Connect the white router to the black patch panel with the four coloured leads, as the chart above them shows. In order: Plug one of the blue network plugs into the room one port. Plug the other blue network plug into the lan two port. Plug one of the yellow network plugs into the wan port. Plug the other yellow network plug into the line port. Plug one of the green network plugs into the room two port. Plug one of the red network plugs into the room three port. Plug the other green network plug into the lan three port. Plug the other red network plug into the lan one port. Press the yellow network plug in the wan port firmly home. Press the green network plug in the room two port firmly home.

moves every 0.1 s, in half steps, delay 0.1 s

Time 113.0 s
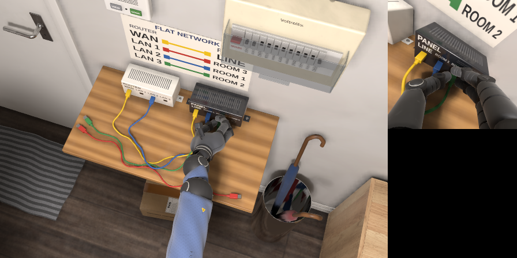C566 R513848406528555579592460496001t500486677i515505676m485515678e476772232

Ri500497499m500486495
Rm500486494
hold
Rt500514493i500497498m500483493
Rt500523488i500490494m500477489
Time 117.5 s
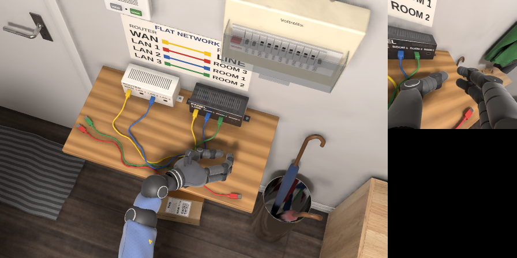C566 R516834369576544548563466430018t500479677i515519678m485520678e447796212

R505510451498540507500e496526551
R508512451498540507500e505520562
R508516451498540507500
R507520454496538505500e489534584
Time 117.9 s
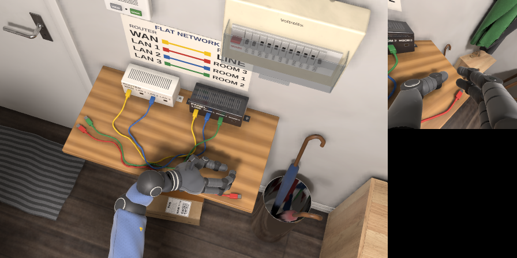C566 R518837357583549525544469416018t500479677i515519678m485520678e446801220

R507522464496536505500e457556591
R506526472496532505500e428570596
R504524479496530505500e399582601
R502528486496528505500e376584608
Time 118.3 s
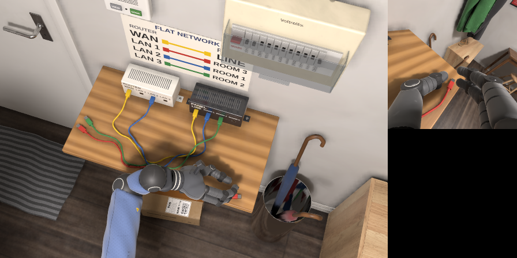C566 R521843349584554503523469408018t500479677i515519678m485520678e431816240

R502528493498524504500e382568606
R499524498497516502500e418540581
R497518502497510500500e452522555
R500510503e469512534
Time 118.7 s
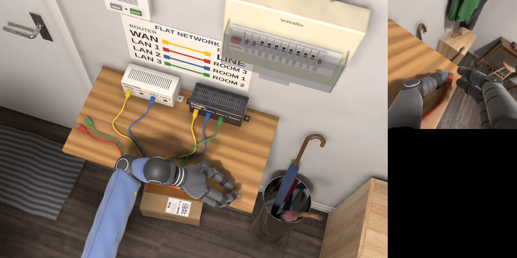C566 R522849348583556492512468406018t500479677i515519678m485520678e413826257

R500504500500502500500e476510521
Re486504511
hold
hold
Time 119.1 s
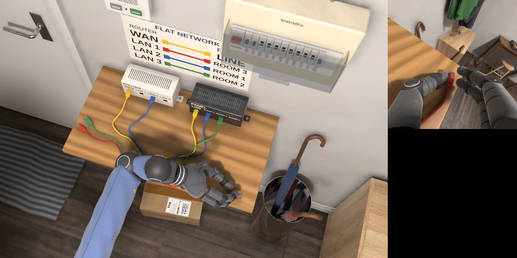C566 R522850348582556491511468406018t500479677i515519678m485520678e409827259

hold
R505500494e496502498
R510504490e486506495
R507510492502500499500e479508499
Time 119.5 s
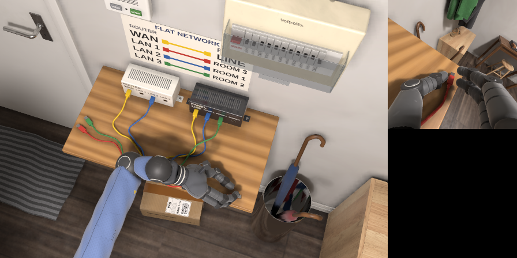C566 R523850348582556491511468406018t500479677i515519678m485520678e408827259

R502512496e475508504
R499514498e473508508
R496516498e473508508
R497512500e475508510
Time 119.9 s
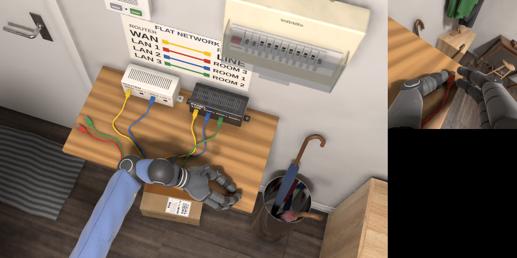C566 R524854347582556491511469406018t500479677i515519678m485520678e403829260

R499506498e476508511
R498504497e485504507
Rt500503500i500496500m500496500
Rt500504500m500495500
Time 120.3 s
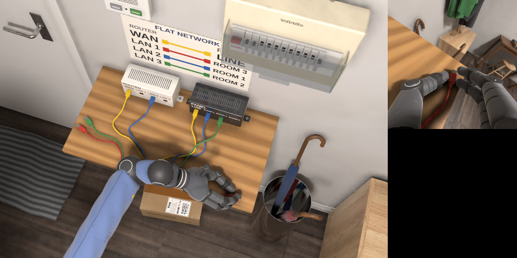C566 R524855348583555492511469405016t500481676i515519678m485520678e398830262

Ri500495500
Rt500504500i500495500m500495500
Rt500504500i500495500m500495500
Rt500499500i500495500m500499500
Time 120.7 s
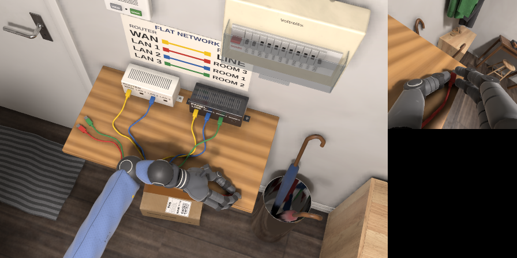C566 R524855347583555491511469406008t500485676i515514678m485517678e398830262

Ri500495500
Ri500495500
Rt500506498i500498498m500494498
Rt500512496i500495497m500491497
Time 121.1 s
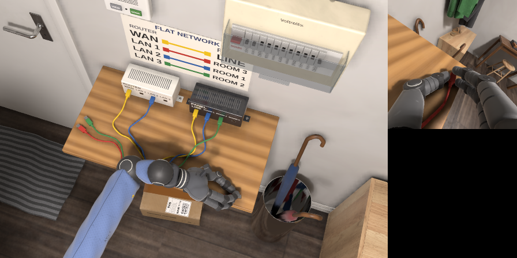C566 R524855347583555491511468406006t500483676i515508678m485517678e398830262

R499500498t500515495i500494496m500487496
R499490498t500511495e483504513
R498476497501498502500t500509496e468508520
R497460492500486500500t500507497i500499500m500486495e480506480
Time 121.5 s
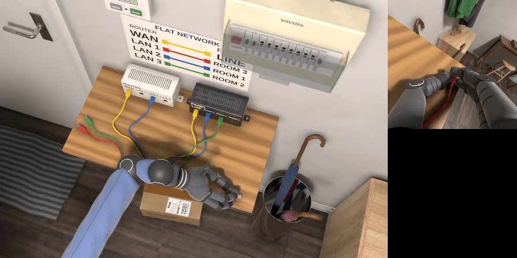C566 R524854347583556492512469406000t500489675i515503675m485518679e396831264

R497452490502476499500t500502499i500502501m500489496e499502437
R495468491502482499500e504498446
R498486494t500504499i500501501e504498479
Rt500504499i500501501m500491497
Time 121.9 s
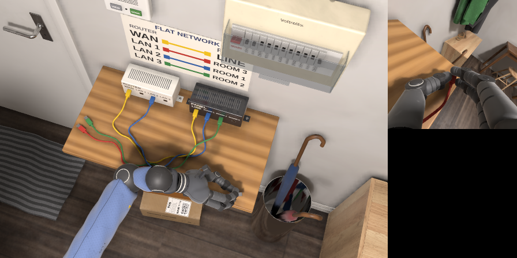C566 R523847346583556501523469408001t500487676i515505675m485516679e393832256

Ri500501501m500492497
R497496500
Ri500501500
R498490497500496500500
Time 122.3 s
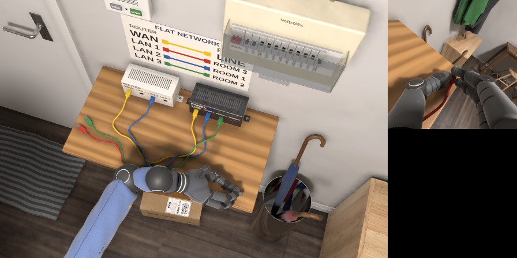C566 R524847347583556502523469408002t500487676i515506676m485516678e393832256

R497480500499486498500
R496470505499478498500
R495464514499470498500
R493466523499466498500t500506497i500498499m500491496
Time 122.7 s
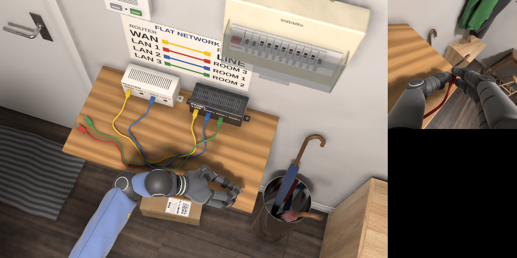C566 R523843348583555511533468411002t500487676i515506676m485516678e394831249

R490470533499464498500t500508497i500497499m500490496e508490438
R491476537498462497500t500509496i500497499m500489496
R491482537498462497500t500510496i500497499m500488496
R489488539499462498500t500511496i500497499m500486495
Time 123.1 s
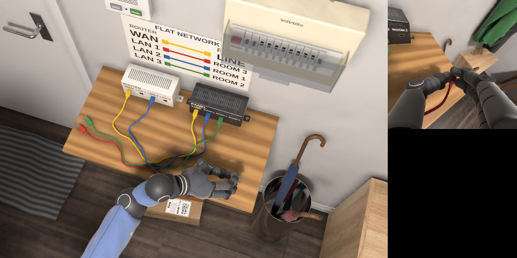C566 R522838356578555530554464424000t500488676i515504675m485516678e396829237

R491490540499462498500
R492492539499462498500i500497499
R493496541499462498500m500485494
R493500541499462498500e530494502
